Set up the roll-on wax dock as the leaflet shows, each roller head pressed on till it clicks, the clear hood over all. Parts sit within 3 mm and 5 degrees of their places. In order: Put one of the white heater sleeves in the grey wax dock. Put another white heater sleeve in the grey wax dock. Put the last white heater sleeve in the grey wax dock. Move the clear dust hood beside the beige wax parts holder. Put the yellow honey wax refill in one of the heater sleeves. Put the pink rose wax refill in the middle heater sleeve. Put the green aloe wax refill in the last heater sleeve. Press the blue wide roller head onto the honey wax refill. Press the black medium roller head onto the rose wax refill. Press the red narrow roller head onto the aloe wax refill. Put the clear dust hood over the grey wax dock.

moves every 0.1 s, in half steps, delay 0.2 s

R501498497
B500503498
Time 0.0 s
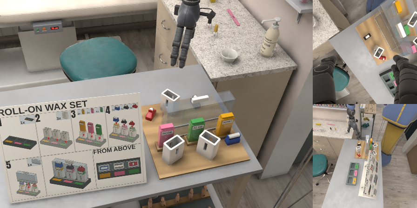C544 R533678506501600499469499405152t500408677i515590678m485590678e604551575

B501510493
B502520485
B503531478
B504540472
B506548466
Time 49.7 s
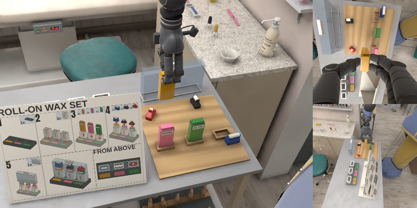C544 R509672461502600497528496404019t500479676i515520677m485520677e600551503

R370482503e399500460
R373482503e401500456
R373482503e400502450
R371484505502500501500e398506443
R373484506e396508436
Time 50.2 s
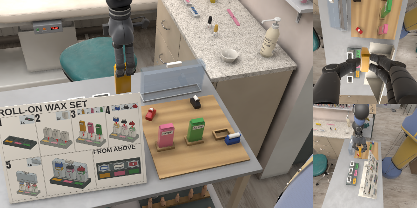C544 R473668463502600496528496404019t500479676i515520677m485520677e572549491

R371482505
R371482505
R374488504
R384502505
R395520504
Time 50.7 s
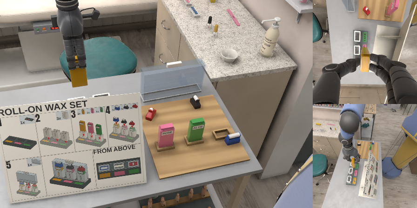C544 R434664465502600496528495404019t500479676i515520677m485520677e542552470

R418544503
R438564501
R462572504
R482574503
R496566502
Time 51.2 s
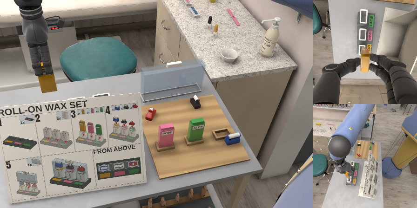C544 R416677466502600496528496404019t500479676i515520677m485520677e522568450

R502556501
R504530498
hold
hold
hold
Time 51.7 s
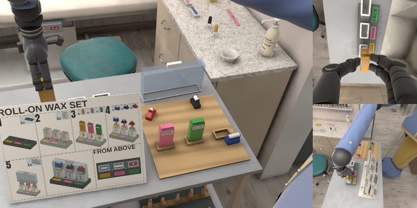C544 R415689466501600497528497404019t500479676i515520677m485520677e520576449

hold
R503498500
R506498500
hold
hold
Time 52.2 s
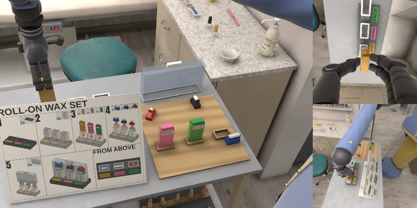C544 R415689467501600497528497404019t500479676i515520677m485520677e520576450

hold
R503508500
R503520503498500499500
R503522503e485522481
R501520498e486520485
R503528497
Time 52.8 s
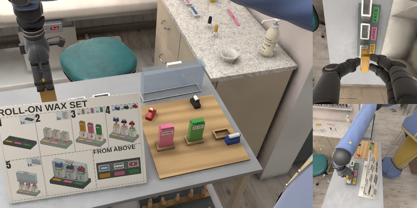C544 R416693467502600496528496404019t500479676i515520677m485520677e520578449

R502542494
R504560495
R504570495
R503566497
R503556497
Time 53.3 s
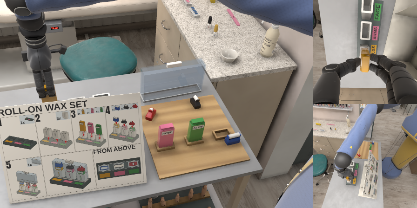C544 R416702468501600496528496404019t500480675i515520677m485521677e518585447

R504544495
R504534495
R504522495
R504514495
hold
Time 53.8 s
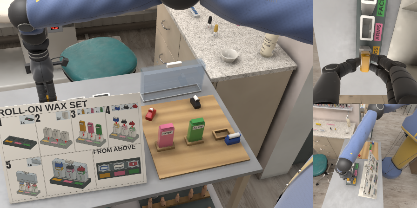C544 R415712468502600496528496404019t500480675i515521677m485521677e517591445

hold
R504506495t500512496i500489497m500490497
R504502495t500501500i500499500m500499500
R504500495t500499500i500501500m500501500
Rt500497500i500502500m500503500
Rt500497500i500503500m500503500
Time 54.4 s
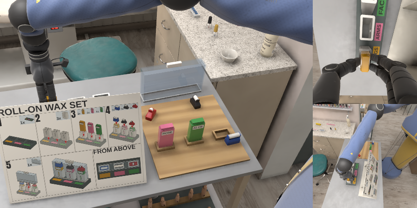C544 R415712468502600496528496404022t500478676i515522678m485522678e517591446

R504494495
R504470495
R505442497t500498500i500502500m500502500
R511410496
R523392491t500498500
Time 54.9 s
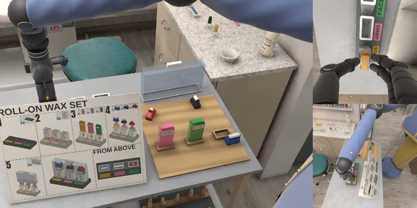C544 R416706468501600497528496404028t500475676i515525678m485525678e519586448

R550390485t500498500i500501500
R575404481t500497501i500502500m500502500e566414571
R598426476e579430580
R609448473e585452579
R614460469
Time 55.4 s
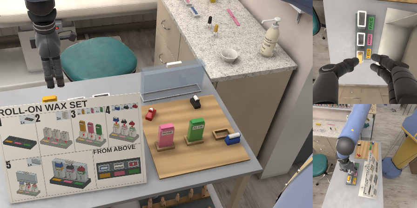C544 R431680464501600497528497404033t500471676i515527678m485527678e536563467

R618464468498500499500e585456564
R620464466e584440549
R622464466e583452545
R624464465e585466545
R622466466e587474544
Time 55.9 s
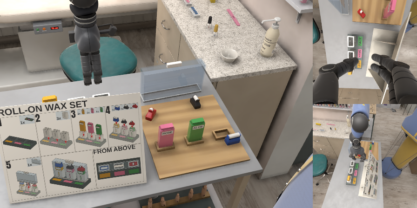C544 R463670456500600498528498404035t500471677i515528678m485528678e562548485

R620466469
R621468468
R620474466
R618484468e577490527
R607512471e567504527
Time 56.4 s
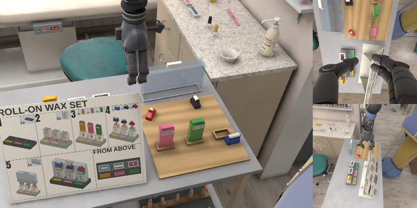C544 R496661447500600497528497404035t500471677i515528678m485528678e587541496

R589542474
R562572480
R536586489500500497500
R515590495e487556512
R505588494
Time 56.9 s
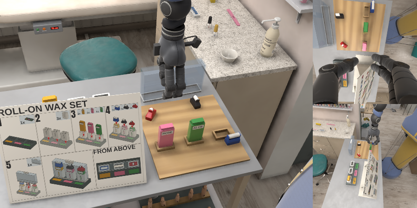C544 R517677442501600497528497404035t500471677i515528678m485528678e597549502

R502586494
R503586497
R500572497e491568511
R501556496e499560510
R501532496
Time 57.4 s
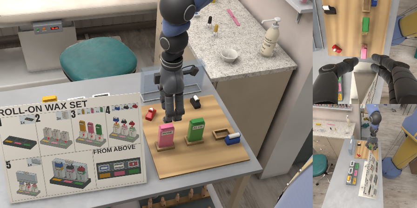C544 R517700442502600496528496404035t500471677i515528678m485528678e592565504

R500510497
hold
hold
hold
hold
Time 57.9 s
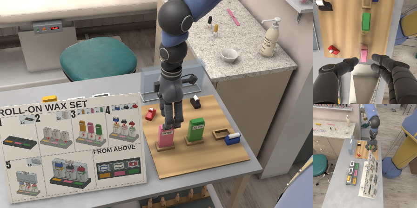C544 R517702442501600497528496404035t500471677i515528678m485528678e591570504

hold
R497496497
hold
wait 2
R503516497
R504532498
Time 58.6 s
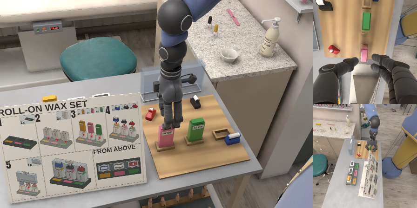C544 R517702442501600497528496404035t500471677i515528678m485528678e591569504

R504542498
R504542498
R501536498
R500528497t500504500i500496500m500496500e500520503
R500516497t500511500i500489500m500489500e497508500
